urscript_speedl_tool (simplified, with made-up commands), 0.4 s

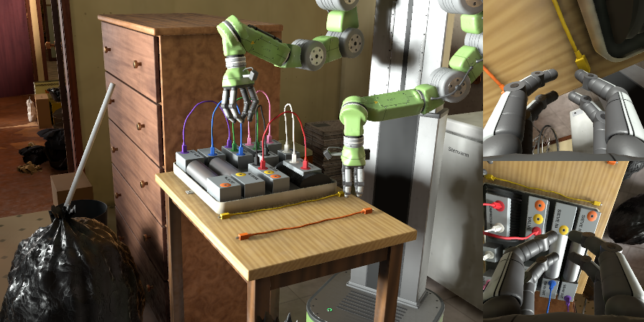R 3 376 1551, 11 98 -14, -78 0 -63, 14, tips 18 -15 146, 18 15 147, -18 15 147, -18 -15 147. L 348 605 1543, 5 100 0, 7 -1 100, 23, tips 19 23 148, 18 -16 147, -18 -16 146, -18 16 146. Base. Camera 636, 0 31 95, 100 0 0

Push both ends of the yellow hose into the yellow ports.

right: speedl(in_tool([0.002, 0.000, 0.000, 0.00, 0.00, 0.00]), a=5)
right: rq_move(227)
right: set_thumb([0.000, 0.000, 0.000])
right: set_index([0.000, 0.000, 0.000])
right: set_middle([0.000, 0.000, 0.000])
right: set_ring([0.000, 0.000, 0.000])
left: speedl(in_tool([0.000, -0.002, -0.031, -0.03, -0.32, -0.16]), a=5)
left: rq_move(222)
left: set_thumb([0.000, -0.014, -0.003])
left: set_index([0.000, 0.000, 0.000])
left: set_middle([0.000, 0.000, 0.000])
left: set_ring([0.000, 0.000, 0.000])
set_base([0.000, 0.000, 0.000])
